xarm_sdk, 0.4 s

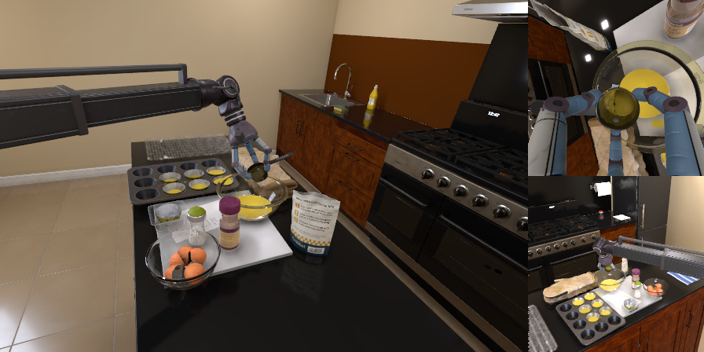R 489 876 1096, 51 -6 -86, -85 8 -52, 52, tips 0 -32 146, 31 17 146, -31 17 146. Camera 756 184 1463, -30 84 -46, 93 37 7
arm.set_servo_cartesian([489.1, 876.3, 1095.8, -148.8, -0.7, -95.6])
arm.set_gripper_position(313)
arm.move_thumb(0.0, -31.8, 146.1)
arm.move_index(30.5, 17.1, 146.2)
arm.move_middle(-31.1, 17.4, 146.2)

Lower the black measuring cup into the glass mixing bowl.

arm.set_servo_cartesian([489.2, 876.7, 1057.2, -149.5, -0.7, -95.6])
arm.set_gripper_position(223)
arm.move_thumb(0.0, -24.3, 143.8)
arm.move_index(19.3, 10.6, 142.8)
arm.move_middle(-19.1, 11.0, 142.8)
